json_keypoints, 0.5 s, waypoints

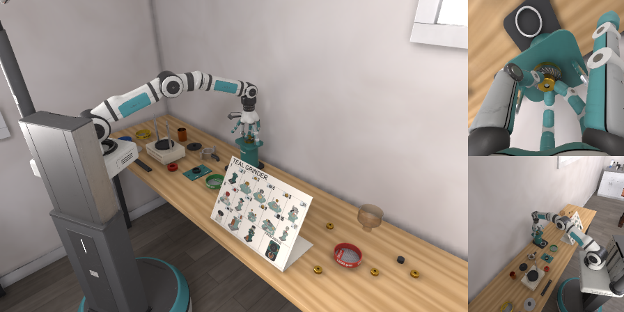R 630 -460 193, 0 0 -100, 90 -44 0, 20, tips 0 -19 143, 99 -32 141, 15 11 144, -4 16 142, -91 -30 144. Base. Camera -812 -1011 983, 79 35 -51, 39 -92 -4
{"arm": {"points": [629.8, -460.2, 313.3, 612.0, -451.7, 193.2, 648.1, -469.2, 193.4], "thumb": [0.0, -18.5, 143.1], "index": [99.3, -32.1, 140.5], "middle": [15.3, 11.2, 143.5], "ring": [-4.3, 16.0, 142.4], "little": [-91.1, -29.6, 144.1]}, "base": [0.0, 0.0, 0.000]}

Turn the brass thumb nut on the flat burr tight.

{"arm": {"points": [630.8, -457.5, 311.8, 622.9, -450.4, 191.7, 640.3, -466.2, 191.9], "thumb": [1.0, 7.5, 124.1], "index": [99.8, -32.2, 140.4], "middle": [-6.1, -2.6, 128.0], "ring": [-1.5, -7.3, 128.7], "little": [-89.9, -29.2, 144.3]}, "base": [0.0, 0.1, 0.001]}
